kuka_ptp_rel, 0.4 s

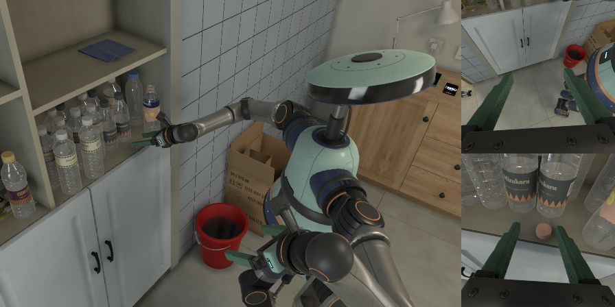R joints 23 64 -32 111 5 -73 -101, 529 -474 52, 70 -53 -48, -61 -79 -1, 56. L joints 104 81 -55 95 -44 100 -22, 350 319 373, 26 -71 -66, -88 -45 14, 80. Torso joints 382. Camera 552 810 988, -22 -76 -61, -97 22 9

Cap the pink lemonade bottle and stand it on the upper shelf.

R: PTP_REL {A1 -0.33, A2 -0.44, A3 -0.40, A4 -3.43, A5 -0.64, A6 3.28, A7 0.09}
R: GRIP(46.0)
